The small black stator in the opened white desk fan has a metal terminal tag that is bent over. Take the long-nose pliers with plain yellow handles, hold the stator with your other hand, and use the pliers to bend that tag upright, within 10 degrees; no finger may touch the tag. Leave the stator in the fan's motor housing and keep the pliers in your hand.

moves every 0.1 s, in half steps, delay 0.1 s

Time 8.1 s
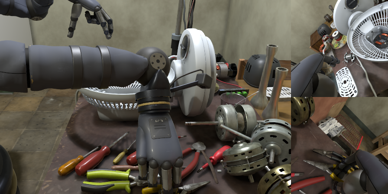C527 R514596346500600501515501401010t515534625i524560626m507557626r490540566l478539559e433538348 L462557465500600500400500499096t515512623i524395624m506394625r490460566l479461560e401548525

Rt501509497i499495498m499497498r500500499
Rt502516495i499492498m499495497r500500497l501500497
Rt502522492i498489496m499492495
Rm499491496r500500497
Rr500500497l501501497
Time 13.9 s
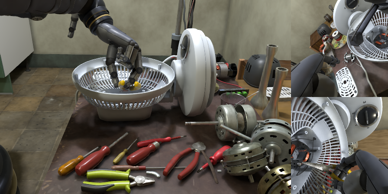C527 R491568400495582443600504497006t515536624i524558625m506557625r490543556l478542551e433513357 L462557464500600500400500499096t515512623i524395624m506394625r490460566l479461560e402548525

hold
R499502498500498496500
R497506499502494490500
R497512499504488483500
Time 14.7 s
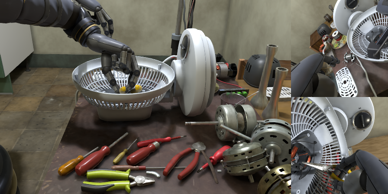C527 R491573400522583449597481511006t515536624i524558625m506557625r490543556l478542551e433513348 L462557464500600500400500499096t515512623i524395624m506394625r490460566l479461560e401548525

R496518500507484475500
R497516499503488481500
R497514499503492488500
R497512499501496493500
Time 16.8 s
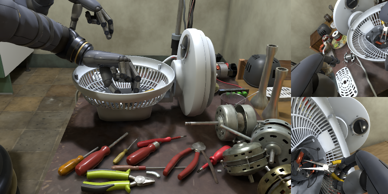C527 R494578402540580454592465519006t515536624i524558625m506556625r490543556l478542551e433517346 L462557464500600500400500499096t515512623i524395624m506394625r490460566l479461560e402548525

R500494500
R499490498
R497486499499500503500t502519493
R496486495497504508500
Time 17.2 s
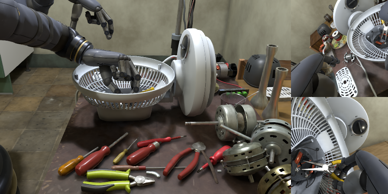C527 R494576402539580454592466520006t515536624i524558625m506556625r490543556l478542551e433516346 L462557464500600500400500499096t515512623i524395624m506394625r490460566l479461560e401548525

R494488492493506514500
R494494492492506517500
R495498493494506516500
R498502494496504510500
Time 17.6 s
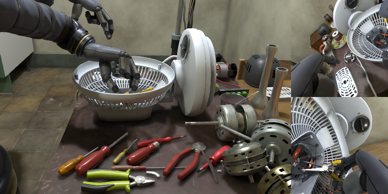C527 R492575400528581449596477517006t515536624i524558625m506557625r490543556l478542551e433514347 L462557464500600500400500499096t515512623i524395624m506394625r490460566l479461560e402548525

R500504496499502507500
R501504497
R499504498501500502500
hold
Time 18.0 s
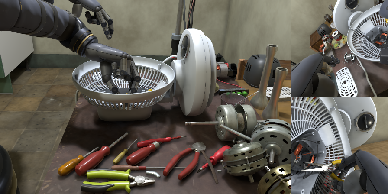C527 R492576399525582448597481516006t515536624i524558625m506556625r490543556l478542551e433514347 L462557464500600500400500499096t515512623i524395624m506394625r490460566l479461560e402548525

hold
hold
R502502499
R501504497503500501500
R501506497
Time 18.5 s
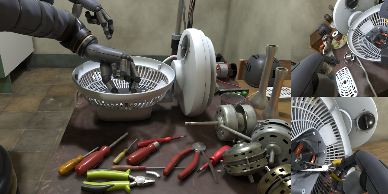C527 R492577399525582448597481516006t515536624i524558625m506556625r490543556l478542551e433514347 L462557464500600500400500499096t515512623i524395624m506394625r490460566l479461560e401548525

R501506497503500503500
R501506497503500503500
R500508496 L500500500
R498508496503500501500
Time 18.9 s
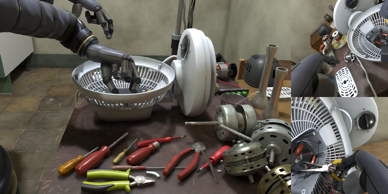C527 R492577399524583450597482516006t515536624i523558625m506556624r490543556l478542551e433515346 L462557464500600500400500499096t515512623i524395624m506394625r490460566l479461560e401548525

hold
hold
R500504500 Lt500492501i500511501m500508500
R500502500t502514495i499494498m499492497 Lt500488501i500515501m500512500
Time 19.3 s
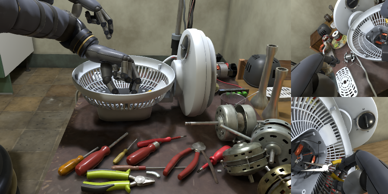C527 R492577399524584451597482516006t515536624i523558625m506556624r490543556l478542551e433515345 L462557465500600500400500499096t515511623i524397625m506395625r490460566l479461560e401548525

Rt500505499i500498500m500497499 Lt500488501i500514500m500512500
R499502498t500499500i500501500m500501500 Lt500488500i500511500m500512500
Rt500498500i500502500m500502500 Lt500487500i500512500m500512500
Rt500497500i500503500m500503500 Lt500487500i500513500m500512500
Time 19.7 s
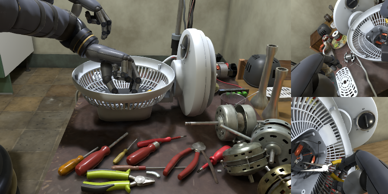C527 R492577399524584451597482516010t514534625i524560625m506558625r490543556l478542551e433514345 L462557465500600500400500499066t515495624i524415625m506412625r490460566l479461560e401548525

Rt500497500i500504500m500503500 Lt500488500i500512500m500512500
Ri500502500 Lt500489500i500512500m500512500
Lt500490500i500512500m500512500
Rm500502500r500499504l500499503 Lt500491500i500512500m501512500
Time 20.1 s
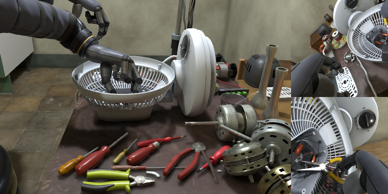C527 R492577399523584451597482516016t514531625i524563625m506561625r490543556l478542551e433515345 L462557464500600500400500499037t515481624i524431626m506426625r490460566l479461560e402548525

Lt500491500i500506500m501512500
Rt501499500i500501500r500498507l501498506 Lt500490500i500505500m500505500
R499496503l501499503 Lt500491500i500503500m500506500
R498492505m500501501r500500504l501498504 Lt500496500
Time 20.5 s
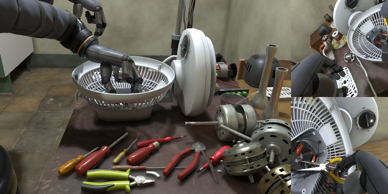C527 R492577399523584451597482516017t515530625i524563625m506562625r490541562l478540556e433514345 L462557464500600500400500499017t515470625i524438626m506436626r490460566l479461560e401548525

R497486508r500500502l501499503 Lm500502500
R495482509t500496500i500504500m500505500r500500502 Lt500495499i499503499m500504499r500500499l500500499
R495482509t500488500i500512500m500512500r500500502l500500502 Lt500498500i500500499m500501500
R499484507503496503500t500480500i500520500m500520500r500500502 Lt500499500i500499500
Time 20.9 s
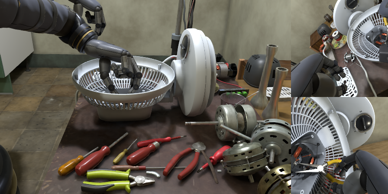C527 R491574401524584451597482516026t515526625i524567625m506568625r490541565l479539559e433513346 L462557465500600500400500499010t515466624i523441625m506441625r490460566l479461559e401548525

R503486503509492507500t500475500i500524500m500523500r500499501 Lm500499500
R507490497515488509500m500518500e497504462 Li500499501r500500501l500500501
R510494493518486512500
R512498493520484516500i500503500
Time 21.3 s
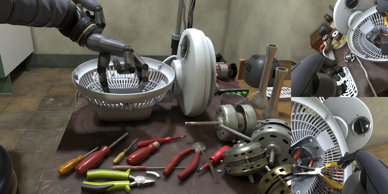C527 R492572401521590461597486522073t515503625i524591625m507591626r490540566l478539559e432513340 L462557465500600500400500499012t515467624i524439626m507440625r490460566l478461560e401548525

R514496492520484516500
R514496492519484514500
R512496493519484514500
R512496493519484514500
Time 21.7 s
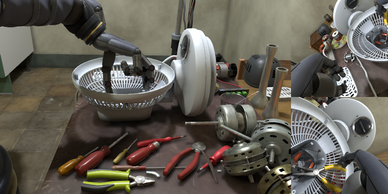C527 R495571400515596476594493532076t515501625i524592626m507592626r490540566l478539559e430514331 L462557464500600500400500499012t515467624i524439626m507440625r490460566l478461560e401548525

R514496492519484514500
R512498493519484514500
R511498495515488509500
R507496497509492505500
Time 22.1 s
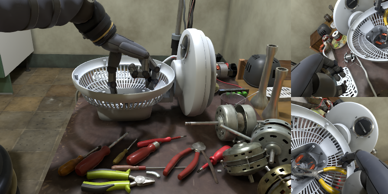C527 R497571399508599490591497542076t515501625i524592626m507592626r490540566l478539559e429517325 L462557464500600500400500499012t515467624i524439626m507440625r490460566l478461560e401548525

hold
hold
R500502500501500502500
hold
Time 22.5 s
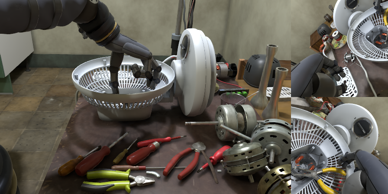C527 R498570399507599492590497543076t515501625i524592626m506592626r490540566l478539559e429517325 L462557465500600500400500499012t515467624i524439626m507440625r490460566l478461560e401548525

hold
hold
R499504503501500502500
R498508505500500504500
R499510507500500504500
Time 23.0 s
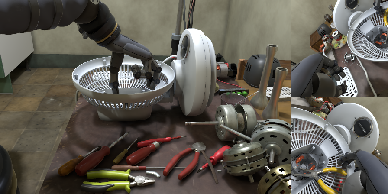C527 R498571400505600492590498543076t515501625i524592626m506592626r490540566l478539559e429518325 L462557464500600500400500499012t515467624i524439626m507440625r490460566l478461560e401548525

R501508506500500504500
R501508506501500506500
R501508506
R500510504502500504500
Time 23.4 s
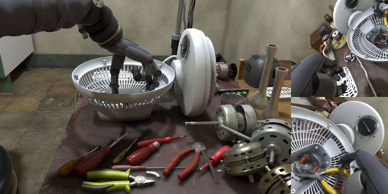C527 R497573401501600492590502543076t515501625i524592626m506592626r490540566l478539559e430519327 L462557464500600500400500499012t515467624i524439626m507440625r490460566l478461560e401548525

R499512503
R501512502501500502500
R500512500
R500510500
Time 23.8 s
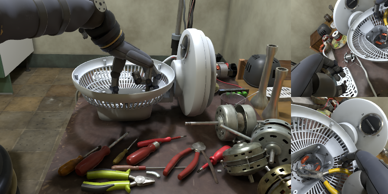C527 R497576402500600493590503543076t515501625i524592626m506592626r490540566l478539559e430520328 L462557464500600500400500499012t515467624i524439626m507440625r490460566l478461560e401548525

R499510498
R499510498
R499508498
R500506500
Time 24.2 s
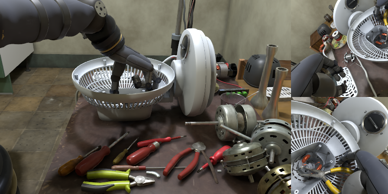C527 R497578402500600493590503543076t515501625i524592626m506592626r490540566l478539559e430521328 L462557465500600500400500499012t515467624i524439626m507440625r490460566l478461560e401548525

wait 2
Rm500499500
Rt500501500
Rt500507500i500497500m500497499r500500499l501500499
Rt500503500m500497500r500501500l501500500
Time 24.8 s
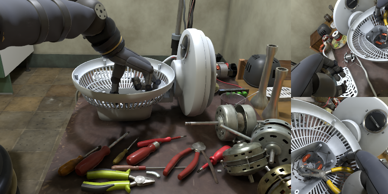C527 R497578402500600493590503543073t515503625i524591626m506591625r490540566l478539559e430521328 L462557465500600500400500499012t515467624i524439626m507440625r490460566l478461560e401548525

Rt500505500m500497500
Rt500512500i500493500m500492500r500501498l500501498
Rt500504500i500498500m500498500r500499500l500501500
Rt500509500i500495500m500495500r500500498l500500498
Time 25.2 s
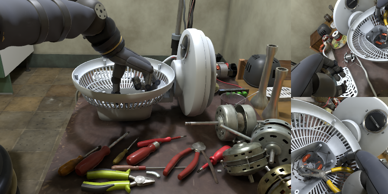C527 R497578402500600493590503543059t515512625i524585626m506585625r490540565l479540558e430521328 L462557465500600500400500499012t515467624i524439626m507440625r490460566l478461560e401548525

Rt500497500i500499500m500499500r500500502l500500501
Ri500499500m500499500r500500501
R502498499t500495500
R501498497t500498500
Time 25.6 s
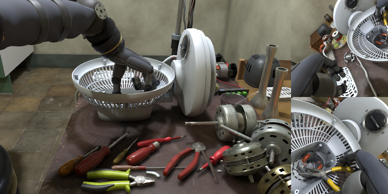C527 R497578402500600493590503543060t515510625i524584626m506584625r490540566l478540559e430521328 L462557465500600500400500499012t515467624i524439626m507440625r490460566l478461560e401548525

R501496497m500499500
R503496497t500502500i500499500m500498500
R503494497t501509499i500495499m500495499r500500498l500500499
R503496497t501517498i499492499m500492498r500500497l500500497
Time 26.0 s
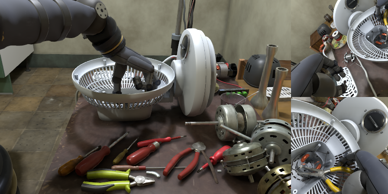C527 R498578401500600493590503543054t515513624i524582625m506582625r490540565l478540559e430521328 L462557465500600500400500499012t515467624i524439626m507440625r490460566l478461560e401548525

R503496497l501500497
R501496497t500505500i500498501m500498500r500500497
R501496497t499503500i500495500m500495500r500500497l501501498
Rt499501500i500496500m500496501l500501498
